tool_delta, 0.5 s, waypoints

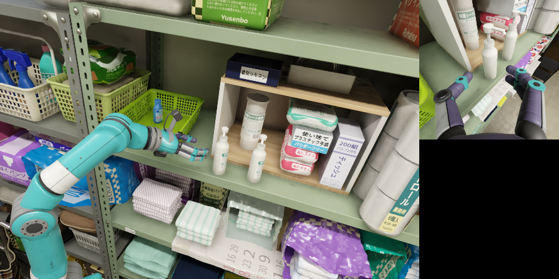R 9 398 605, 83 36 42, 45 0 -89, 54, tips 0 -35 122, 10 34 123, -10 34 123. Camera 1890, 5 52 85, 99 -10 0

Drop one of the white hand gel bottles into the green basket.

R500501577500500500508t500496500i500504500m500504500
